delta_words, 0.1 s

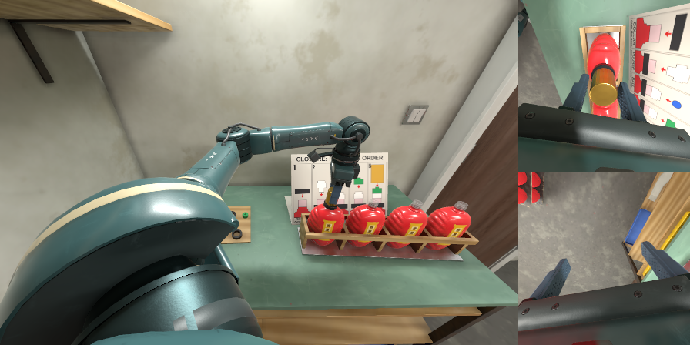R 455 248 -142, 0 100 0, -56 0 83, 110. L 236 353 424, 0 100 0, 30 0 95, 45. Base. Head 56 32. Camera 591, 0 54 84, 100 0 0

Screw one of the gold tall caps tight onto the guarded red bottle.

R right 0 L ccw 1 B500500500
